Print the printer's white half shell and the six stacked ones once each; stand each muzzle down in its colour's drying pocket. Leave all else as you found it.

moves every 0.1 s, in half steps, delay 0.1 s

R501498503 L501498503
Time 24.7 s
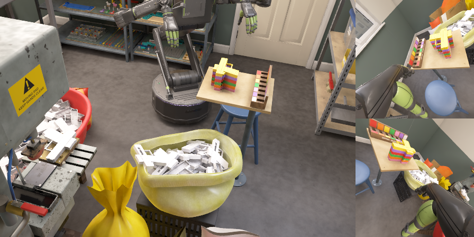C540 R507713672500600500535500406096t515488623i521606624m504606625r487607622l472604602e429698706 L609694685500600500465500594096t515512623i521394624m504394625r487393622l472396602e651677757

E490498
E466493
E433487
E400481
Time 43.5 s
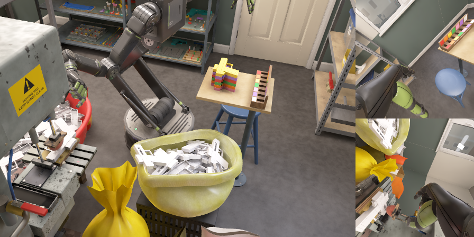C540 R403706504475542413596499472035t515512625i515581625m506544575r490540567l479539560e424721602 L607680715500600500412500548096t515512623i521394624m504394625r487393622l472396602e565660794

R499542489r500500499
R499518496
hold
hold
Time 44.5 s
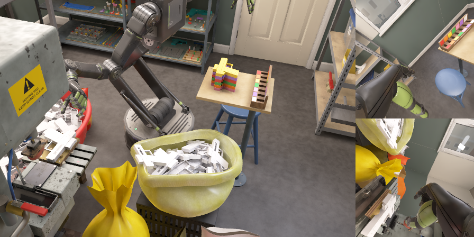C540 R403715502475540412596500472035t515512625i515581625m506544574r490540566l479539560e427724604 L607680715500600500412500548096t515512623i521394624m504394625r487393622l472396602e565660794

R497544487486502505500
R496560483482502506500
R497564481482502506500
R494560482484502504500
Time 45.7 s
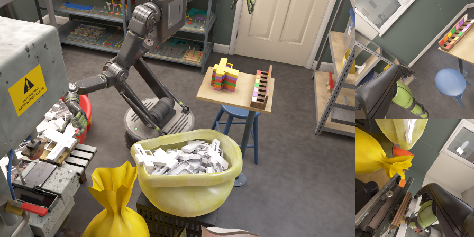C540 R401736495472524407596500471035t515512625i515581625m506544574r490540566l479539560e435728603 L607680715500600500412500548096t515512623i521394624m504394625r487393622l472396602e565660794

Ri500495500
Rt500504500i500495500
Rt501505500i500495500
Rt501500500i500499500
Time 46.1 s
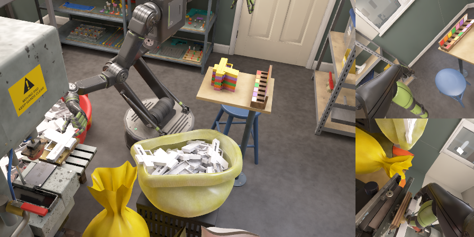C540 R400736495472524407596500471027t515517625i515574626m506544574r490540566l479539560e435728603 L607680715500600500412500548096t515512623i521394624m504394625r487393622l472396602e565660794

Rt501509498i501491498m500500499r500500499l500500499
Rt501518496i502482496m500500497r500500497l501500497
R502498499t502525494i503476494
R502492499m500500497r500500497l501501497e506500493
R502486499t502522495i503479494m500500497r500500497l501500497
R502470500t501514497i501486497m500500497l500500498
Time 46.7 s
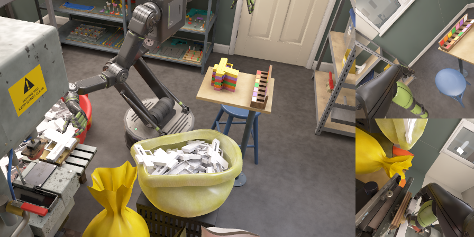C540 R401736495472524407596500471024t515519624i516573625m506544571r490540563l479540557e436728602 L607680715500600500412500548096t515512623i521394624m504394625r487393622l472396602e565660794

R502458507t501511498i501489498m500500497r500500497l500500498
R506448516i500489498m500500497l500500498
R509446523m500500497r500501497l500501498
R509456521498500500500m500500497l500501498
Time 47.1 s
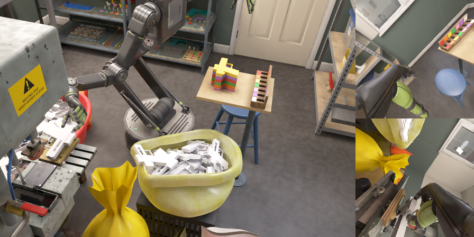C540 R401728496472525407596500471025t515518624i515573625m506544567r490540559l479540554e435728603 L607680715500600501412500548096t515512623i521394624m504394625r487393622l472396602e565660794

R508472516
R506486510m500501498r500501499l500501498
hold
hold
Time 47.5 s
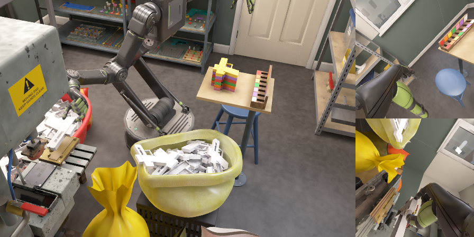C540 R402721500472524407596500471025t515518624i515573625m506544564r490541557l478541552e434729605 L607680715500600500412500548096t515512623i521394624m504394625r487393622l472396602e565660794

Rt500512498r499501499
hold
R509494496502500500500
R526488488506500499500
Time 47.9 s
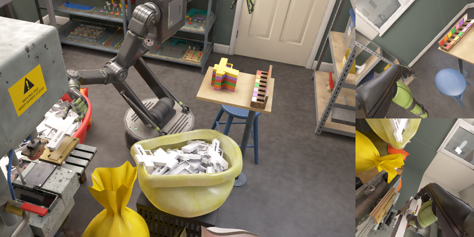C540 R402721500472524407596500471026t515518624i515573625m506545563r490542556l478541551e434729605 L607680715500600501412500548096t515512623i521394624m504394625r487393622l472396602e565660794

R551480476511500497500
R581472462518500494500
R601466457525498492500e512488458
R612462455527498492500e515482446
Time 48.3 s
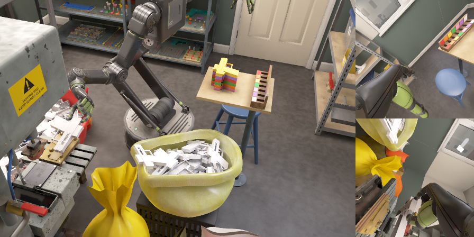C540 R413718495473533410596500471026t515518624i515573625m506545563r490542556l478541551e435728602 L607680715500600501412500548096t515512623i521394624m504394625r487393622l472396602e565660794

R615462460527500492500t499515497i502486497r500501500e514476444
R616462465527500492500t499514498i502487498e514472442
R617464469527498490500t500516497i502485496e517466438
R618464473527498490500t501518497i502482496e521462439
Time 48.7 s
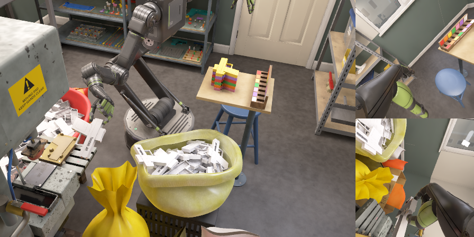C540 R440710486476554419596500472025t514518624i515573625m506545563r490543556l478542551e439721587 L607680715500600501412500548096t515512623i521394624m504394625r487393622l472396602e565660794

R620466480527500490500t502521496i503480495e524458438
R625466485527500492500t502523495i503478494e527456439
R624468489527498492500t502526494i503476493
R621468495527498490500
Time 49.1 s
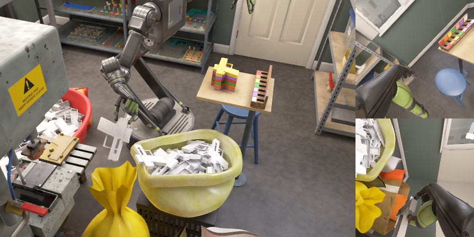C540 R464704482479569431596500472025t514519624i516572625m506545563r490543556l478542551e444714577 L607680715500600501412500548096t515512623i521394624m504394625r487393622l472396602e565660794

R621470501527500490500
R622472505527500490500t503525494
R621474511527498490500e552450455
R621474518527498490500e563454462
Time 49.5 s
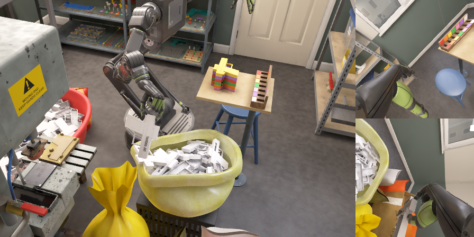C540 R490699482484583446596501472025t514519624i516572625m506545563r490543556l478542551e451702565 L607680715500600501412500548096t515512623i521394624m504394625r487393622l472396602e565660794

R620476521527498490500e574458469
R619478525527498490500
R619480534528498488500
R618480539527498490500t503522495i502479494
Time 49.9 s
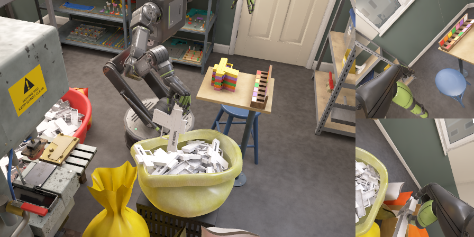C540 R520694488490594467596501473025t514519624i516572625m506545563r490543556l478542551e471691557 L607680715500600501412500548096t515512623i521394624m504394625r487393622l472396602e565660794

R613482542525498490500t503514498i501486497r500500499
R614482547527500490500t502511498i500489498
R611484552527500492500
R607484557527498492500
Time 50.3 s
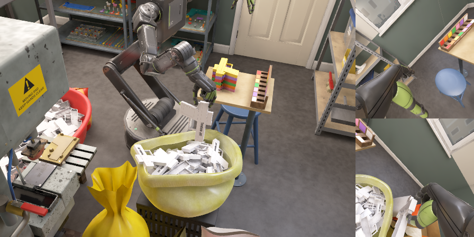C540 R545690499496599488596500473026t515518624i515573625m506545563r490543556l478541551e490684557 L607680715500600501412499548096t515512623i521394624m504394625r487393622l472396602e565660794

R602486562527498490500
R599488566527500490500
R598488571527500492500
R596488577527500492500
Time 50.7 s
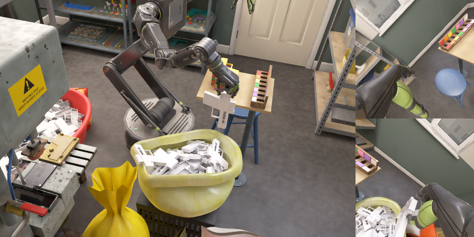C540 R566688511501600506597500474026t515518624i515573625m506545563r490543556l478541550e502680561 L607680715500600501412499548096t515512623i521394624m504394625r487393622l472396602e565660794

R595490583527500490500
R588492586527500490500
R580492586527498492500
R574494586524500494500
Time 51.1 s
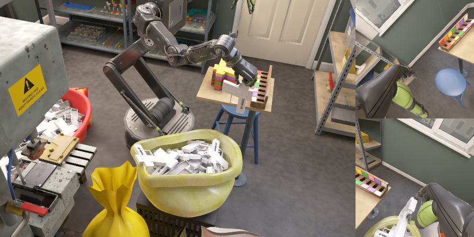C540 R587686530507596526597500474026t515518624i515573625m506545563r490543556l478541550e514678567 L607680715500600501412499548096t515512623i521394624m504394625r487393622l472396602e565660794

R569498581518500494500
R557504570509500496500t500512498
R547508559 L498498500
R540512553
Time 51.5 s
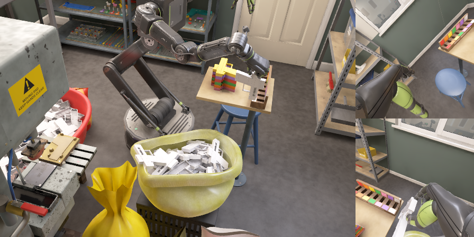C540 R602686548510592539597500475026t515518624i515573625m506545563r490543556l478541550e523679575 L607680715500600501412499548096t515512623i521394624m504394625r487393622l472396602e565660794

R531510541498500500500
R522508528
R511504515498500500500
hold
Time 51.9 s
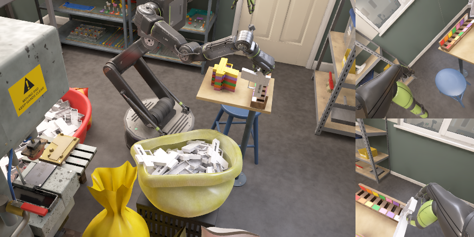C540 R610689558510592538597500475026t515518624i515573625m506545563r490543556l478541550e527681579 L608680715500600500412499548096t515512623i521394624m504394625r487393622l472396602e565660794

hold
hold
hold
hold
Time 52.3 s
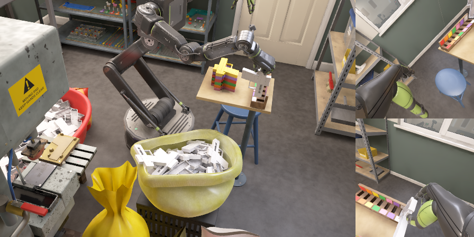C540 R610689558510592538597500475026t515518624i515573625m506545563r490543556l478541550e527682580 L607680715500600500412499548096t515512623i521394624m504394625r487393622l472396602e565660794

hold
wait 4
Rt499512498i502488498
R494498499
hold
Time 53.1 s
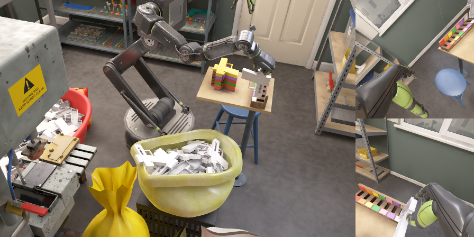C540 R610689558510592538597500475026t514518624i515573625m506545563r490543556l478541550e527682580 L608680715500600500412499548096t515512623i521394624m504394625r487393622l472396602e565660794

hold
hold
R500500500t502512498
R506506499502502500500
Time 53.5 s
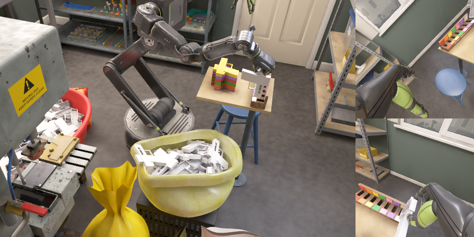C540 R610689558510592538597500475026t513518624i515573625m506545563r490543556l478541550e527682580 L608680715500600500412499548096t515512623i521394624m504394625r487393622l472396602e565660794

R513512499504504501500
R516514500506504501500
R515512499504504501500
R508508500502502500500
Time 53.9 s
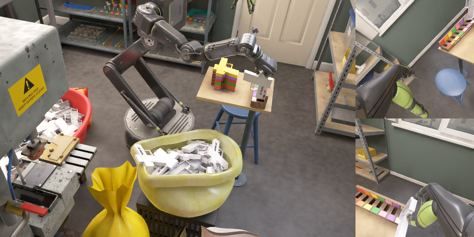C540 R613692558510591540596502473026t513518624i515573625m506545563r490543556l478541550e528681580 L608680715500600500412499548096t515512623i521394624m504394625r487393622l472396602e565660794

R502502499
hold
hold
Rt503512498
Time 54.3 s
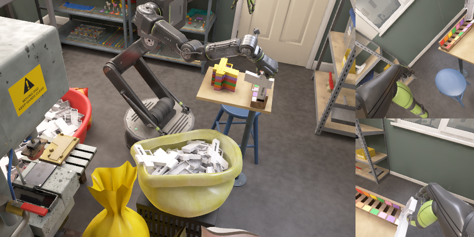C540 R614693558510591540596502472026t513518624i515573625m506545563r490543556l478541550e528680581 L608680715500600500412499548096t515512623i521394624m504394625r487393622l472396602e565660794

hold
R498498500
hold
hold
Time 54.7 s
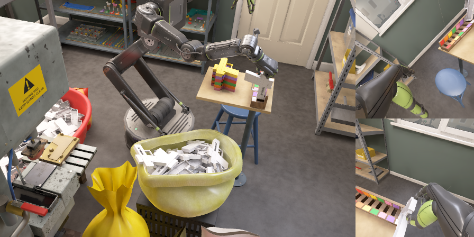C540 R614693558510591540596502472026t515518624i515573625m506545563r490543556l478541550e528680581 L608680715500600500412499548096t515512623i521394624m504394625r487393622l472396602e565660794

hold
R498500500
R500504500
R502508500500498498500
R502508499
R503504497
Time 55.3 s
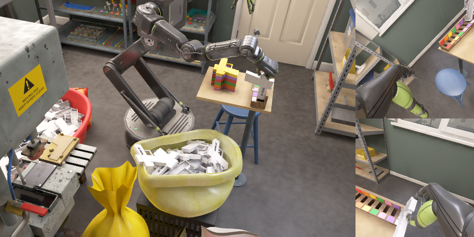C540 R615694558510591540596502473026t515518624i515573625m506545563r490543556l478541550e529680581 L608680715500600500412499548096t515512623i521394624m504394625r487393622l472396602e565660794

R501502496
hold
R495502497
R495500495
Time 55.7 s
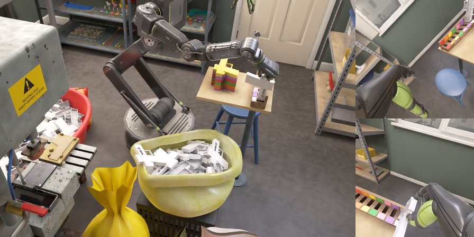C540 R616695558510591541596501473026t515518624i515573625m506545563r490543556l478541550e529679581 L608680715500600500412499548096t515512623i521394624m504394625r487393622l472396602e565660794

R496500493t500512498
R496500493
R495500495
R495502497
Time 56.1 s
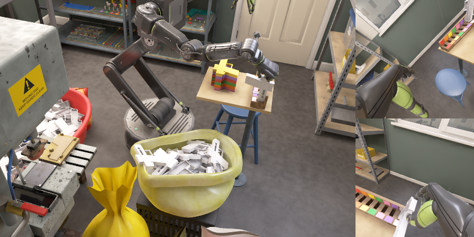C540 R615696557510591541596501473026t515518624i515573625m506545563r490543556l478541550e528679581 L608680715500600500412499548096t515512623i521394624m504394625r487393622l472396602e565660794

R495502497
R496502499498500500500
R499500504496500501500
R501500511493500502500
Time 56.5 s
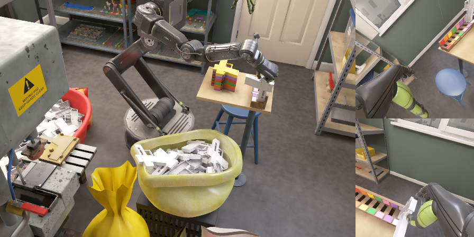C540 R615697556510591540596501473026t514518624i515573625m506545563r490543556l478541550e528680581 L608680715500600500412499548096t515512623i521394624m504394625r487393622l472396602e565660794

R501498513493500502500
R501498513493500502500
R501498513493500502500
R501498513494500501500
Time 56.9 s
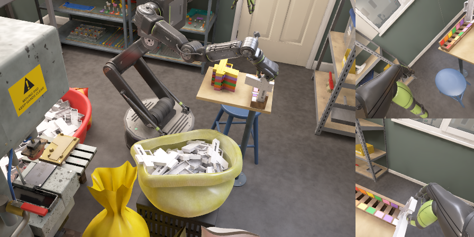C540 R616697558509593535596502473026t514518624i515573625m506545563r490543556l478541550e529682582 L608680715500600500412499548096t515512623i521394624m504394625r487393622l472396602e565660794

R501500513494500501500
R500500510493500502500
R500500510493500502500
R501498513494500501500
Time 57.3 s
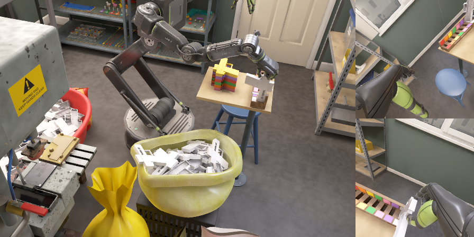C540 R616698561507595531596501472026t514518624i515573625m506545563r490543556l478541550e529684583 L608680715500600500412499548096t515512623i521394624m504394625r487393622l472396602e565660794

R500502510496500501500
R498504508496500501500
R498506508494500501500
R498504510494498501500
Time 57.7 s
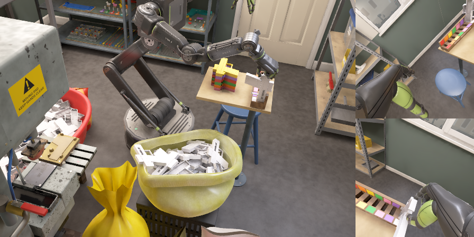C540 R617698563507596527596501472026t514518624i515573625m506545563r490543556l478541550e529685584 L608680715500600500412499548096t515512623i521394624m504394625r487393622l472396602e565660794

R498506510494498501500
R498506508
R497508505496500499500
R497508505
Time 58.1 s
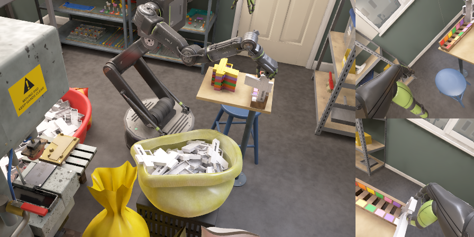C540 R617700565506597522596500473026t514518624i515573625m506545563r490543556l478541550e529688585 L608680715500600500412499548096t515512623i521394624m504394625r487393622l472396602e565660794

R497506503498500500500
hold
hold
Rt501508499i500491498
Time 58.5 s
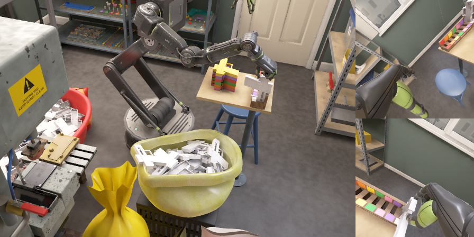C540 R617702565506598521596499473026t514518624i515573625m506545563r490543556l478541550e528690586 L608680715500600500412499548096t515512623i521394624m504394625r487393622l472396602e565660794

Rt500502500i500497500
Rt500499500i500501500
Rt500497500i501504500
Rt500495500i500506500m500500501r500500501
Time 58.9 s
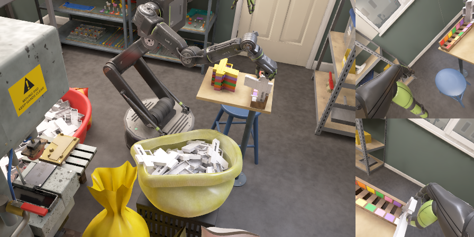C540 R617702565506598521596499473028t514517624i515574626m506545563r490543556l478541550e529690586 L608680715500600500412499548096t515512623i521394624m504394625r487393622l472396602e565660794

Rt500494500i500508500m500499505r500499502l500499501
Rt501497500i500505500m500500506r500498506l500498505
Rm500500506r500499504l500499504
R496496499m500500506r500499507l501499506
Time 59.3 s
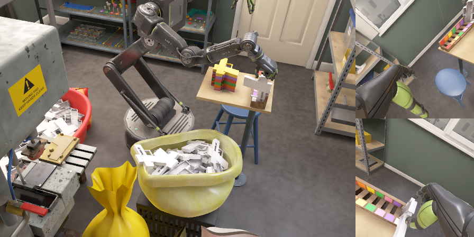C540 R617702565506598521596499473037t515512624i515582626m506544568r490541560l478540554e529690586 L608680715500600500412499548096t515512623i521394624m504394625r487393622l472396602e565660794

R496486499m500499505
R493474502498500500500l501499504
R490460514492494498500r500500502l500500502
R484452531483484496500e491496485
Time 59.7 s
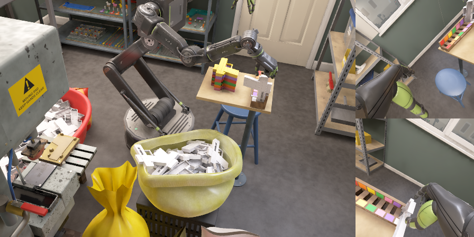C540 R616698566507598519596499474036t515512624i515582626m506543574r490540565l479539559e529689586 L608680715500600500412499548096t515512623i521394624m504394625r487393622l472396602e565660794

R475458550471474493500e476508473
R466474564463464491500e468526478
R459490568460458488500
R451498564461454484500
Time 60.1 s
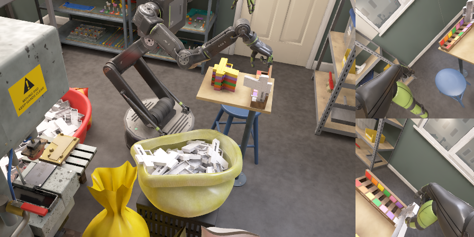C540 R611691577511599498599489497036t515512624i515582626m506543574r490540566l478539560e524691582 L607680715500600500412499548096t515512623i521394624m504394625r487393622l472396602e565660794

R443510556463450483500
R438520553465448481500
R433532547467448482500
R431542545469446484500
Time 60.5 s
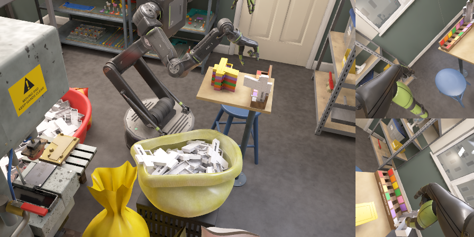C540 R599693588530593478591480537036t515512624i515582626m506543574r490540566l478539560e513703579 L608680715500600500412499548096t515512623i521394624m504394625r487393622l472396602e565660794

R433546545473444491500
R437544548476444498500
R444534550477446509500
R454524546482452516500
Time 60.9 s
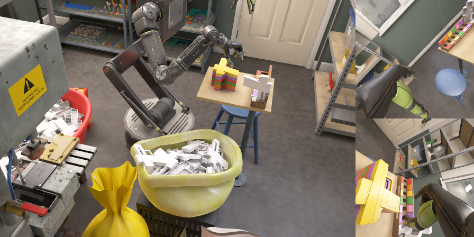C540 R586703599545586475567487573036t515512624i515582626m506543574r490540566l478539560e497712575 L607680715500600500412499548096t515512623i521394624m504394625r487393622l472396602e565660794

R469512534488466516500
R483506520493478513500
R492500508498490508500
R498498501
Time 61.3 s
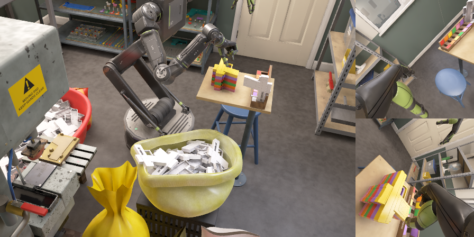C540 R580705606542588477548500588036t515512624i515582626m506543574r490540566l478539560e497709573 L608680715500600500412499548096t515512623i521394624m504394625r487393622l472396602e565660794

hold
R499498498500500500500
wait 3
R503508497t500497500i500503500
R508518492
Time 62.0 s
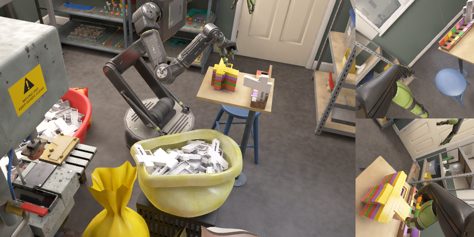C540 R580705606541588477548500588036t515512624i515582626m506543574r490540566l478539560e498709573 L607680715500600500412499548096t515512623i521394624m504394625r487393622l472396602e565660794

R515532487500502500500
R520540484
R520542486
R515536487e495516513
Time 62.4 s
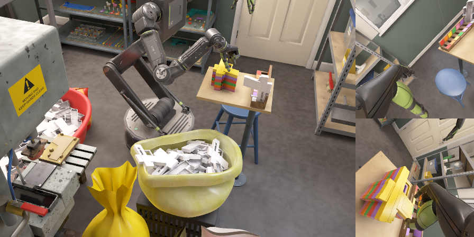C540 R584712603541588477549500587040t515509624i515585626m506543574r490540566l478539560e497711574 L607680715500600500412499548096t515512623i521394624m504394625r487393622l472396602e565660794

R511524490
R505512495
R500506498
hold
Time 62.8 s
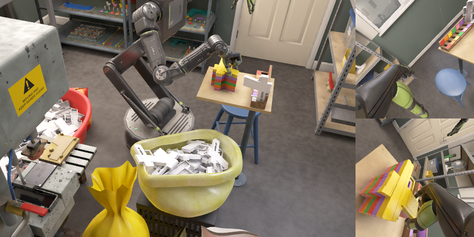C540 R587718601541588477549500587040t515509624i515585626m506543574r490540566l478539560e496713576 L608680715500600500412499548096t515512623i521394624m504394625r487393622l472396602e565660794

hold
Rt500505500i500496500
hold
Rt500505500i500496500
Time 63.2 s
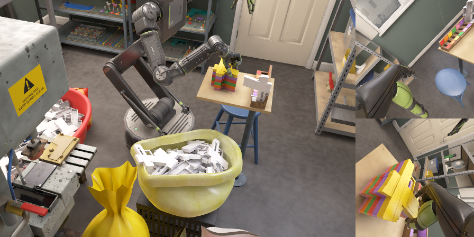C540 R587719601541588477549500587037t515511624i515583626m506543574r490540566l478539560e496713576 L607680715500600500412499548096t515512623i521394624m504394625r487393622l472396602e565660794

Rt500504500i500495500
Rt500503500i500495500
Rt500503500i500495500
Rt500500499i500499500
